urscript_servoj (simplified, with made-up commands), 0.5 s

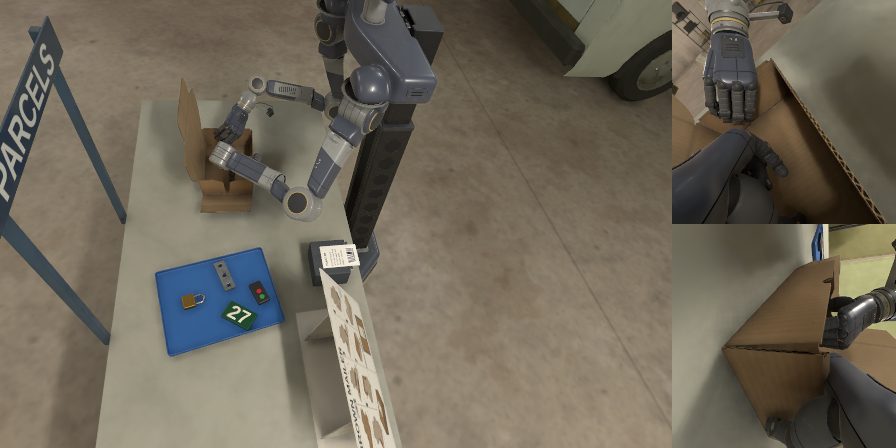R joints 50 -8 -41 101 43 -66 -122, 462 -120 31, 69 -3 -72, 4 100 0, 5, tips 19 35 125, 20 55 124, 4 55 124, -12 55 121, -28 56 109. L joints 40 50 -90 80 81 -61 -58, 435 44 17, 1 0 -100, 2 100 0, 27, tips 15 -16 124, 16 -72 125, 7 -43 73, -10 -40 64, -21 -39 58. Torso joints 597. Base. Camera 407 1045 1117, -22 -55 -80, -97 18 15
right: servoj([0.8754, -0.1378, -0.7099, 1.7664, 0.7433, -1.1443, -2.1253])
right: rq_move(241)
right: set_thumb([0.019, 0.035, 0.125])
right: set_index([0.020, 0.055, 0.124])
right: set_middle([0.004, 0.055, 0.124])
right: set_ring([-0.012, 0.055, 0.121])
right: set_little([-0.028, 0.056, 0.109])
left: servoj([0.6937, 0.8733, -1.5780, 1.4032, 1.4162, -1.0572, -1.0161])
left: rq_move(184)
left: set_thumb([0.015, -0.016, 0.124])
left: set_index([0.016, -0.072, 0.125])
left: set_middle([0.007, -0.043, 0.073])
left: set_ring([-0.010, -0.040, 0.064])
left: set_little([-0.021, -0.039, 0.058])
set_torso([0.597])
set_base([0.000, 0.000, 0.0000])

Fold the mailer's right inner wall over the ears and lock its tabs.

right: servoj([0.9247, -0.1739, -0.7459, 1.7233, 0.7365, -1.0736, -2.2114])
right: rq_move(255)
right: set_thumb([0.017, 0.053, 0.118])
right: set_index([0.020, 0.052, 0.123])
right: set_middle([0.004, 0.053, 0.124])
right: set_ring([-0.012, 0.054, 0.121])
left: servoj([0.6875, 0.8613, -1.5807, 1.3765, 1.4212, -1.0509, -1.0394])
left: rq_move(187)
left: set_thumb([0.015, -0.019, 0.124])
left: set_index([0.015, -0.075, 0.125])
left: set_little([-0.021, -0.040, 0.058])
set_torso([0.596])
set_base([0.000, 0.000, 0.0004])
